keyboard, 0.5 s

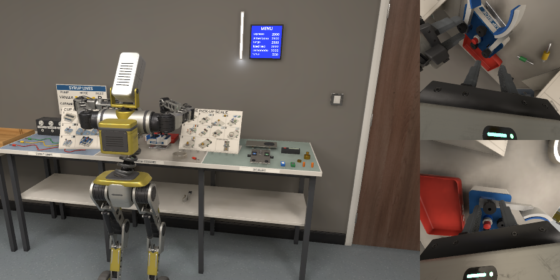R -304 614 2232, 1 100 0, 17 0 -98, 39. L -450 552 2178, 32 75 59, -87 48 -14, 39. Base. Camera 1591, 0 29 96, 100 -1 0

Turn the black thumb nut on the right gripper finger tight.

R> d2 r61 s8 i9 j1
